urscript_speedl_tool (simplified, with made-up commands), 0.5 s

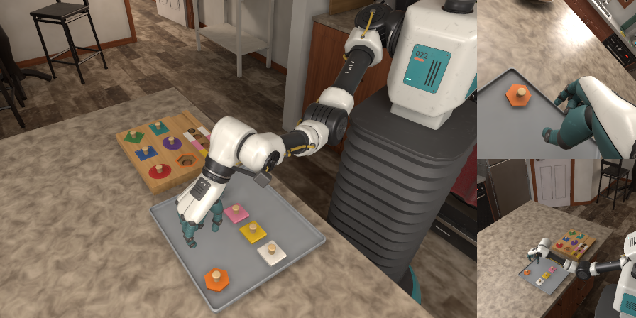R -80 587 451, 0 100 1, -73 1 -68, 28, tips 16 17 124, 16 77 125, 6 43 74, -10 40 66, -22 39 59. Base. Camera 662, -1 64 77, 100 1 0

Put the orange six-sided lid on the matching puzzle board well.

speedl(in_tool([0.110, 0.043, 0.033, 0.00, -0.01, -0.10]), a=5)
rq_move(181)
set_thumb([0.000, 0.000, 0.000])
set_index([0.000, 0.000, 0.000])
set_middle([0.000, 0.000, 0.000])
set_ring([0.000, 0.000, 0.000])
set_little([0.000, 0.000, 0.000])
set_base([0.000, 0.000, 0.000])
